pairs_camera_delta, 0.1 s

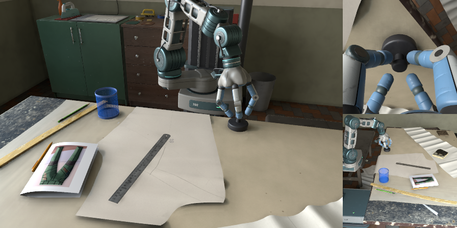R 238 -8 947, 19 96 21, 96 -14 -24, 39, tips 0 -29 157, 29 0 158, 0 29 158, -29 0 158. Camera 512, 1 -87 -49

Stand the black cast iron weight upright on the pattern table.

position x=+1 y=+10 z=+2 rotation rx=-0.1 ry=+0.1 rz=+0.0 grip=-1 thumb thumb_x=+0 thumb_y=+0 thumb_z=+0 index index_x=+0 index_y=+0 index_z=+0 middle middle_x=+0 middle_y=+0 middle_z=+0 ring ring_x=-1 ring_y=+0 ring_z=-1
